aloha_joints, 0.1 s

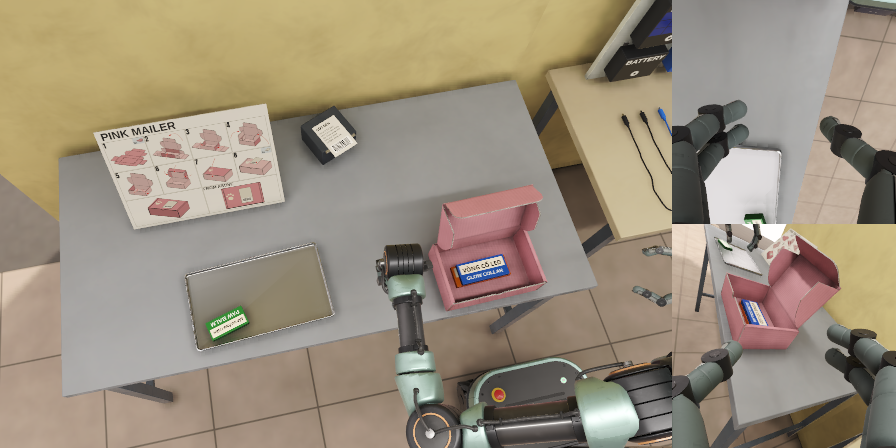R joints -41 12 131 84 -52 -22, 322 -69 1002, 51 83 -21, 78 -35 51, 72, tips 0 -45 146, 12 44 147, -12 44 147. L joints -4 63 99 63 -88 13, 418 505 946, 4 0 -100, -100 -7 -4, 62, tips 0 40 145, 12 -39 147, -12 -39 147. Torso joints 788. Base. Camera 114 709 2185, 37 -8 -93, -21 -98 1
[-0.063, 1.103, 1.733, 1.096, -1.537, 0.219, 0.49, 0.000, 0.040, 0.145, 0.012, -0.039, 0.147, -0.012, -0.039, 0.147, -0.709, 0.207, 2.294, 1.457, -0.904, -0.381, 0.57, 0.000, -0.045, 0.146, 0.012, 0.044, 0.147, -0.012, 0.044, 0.147, 0.788, 0.000, 0.000, 0.000]

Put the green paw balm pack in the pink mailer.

[-0.060, 1.122, 1.585, 1.106, -1.461, 0.157, 0.49, 0.000, 0.041, 0.145, 0.012, -0.039, 0.147, -0.012, -0.039, 0.147, -0.710, 0.208, 2.295, 1.458, -0.904, -0.381, 0.57, 0.000, -0.045, 0.146, 0.012, 0.044, 0.147, -0.012, 0.044, 0.147, 0.788, 0.000, 0.000, 0.000]
